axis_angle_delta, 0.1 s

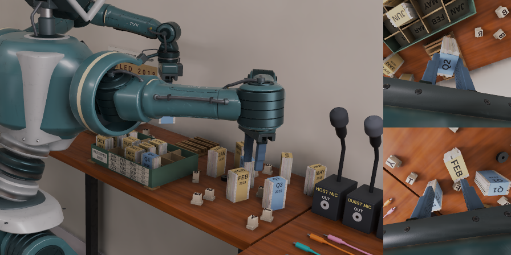R 392 -356 913, 0 1 -100, 46 89 1, 49. L 473 38 981, 1 0 -100, 62 79 0, 28. Base. Camera -620 -1021 1377, 72 63 -30, 67 -74 5

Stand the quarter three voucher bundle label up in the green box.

right position: 1.4 -5.1 -0.2; rotation: -0.07 -0.01 1.00 7.5
left position: -1.6 -2.2 0.0; rotation: -0.03 0.02 1.00 20.5; gripper: 1.7
base: 0.0 0.0 0.0
